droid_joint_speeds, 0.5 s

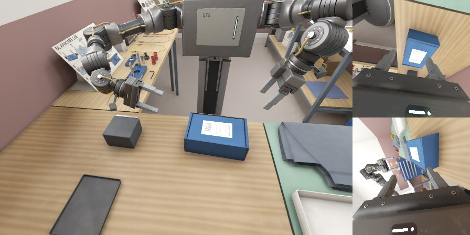R joints 82 54 -85 88 -34 47 -30, 582 -206 182, 3 94 -34, -2 -34 -94, 80. L joints 114 34 -103 97 -67 30 68, 545 171 209, -2 -38 -93, 100 -4 -1, 80. Torso joints 704. Base. Camera 1053 -21 578, -70 -17 -69, -19 98 -5

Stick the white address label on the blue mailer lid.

done
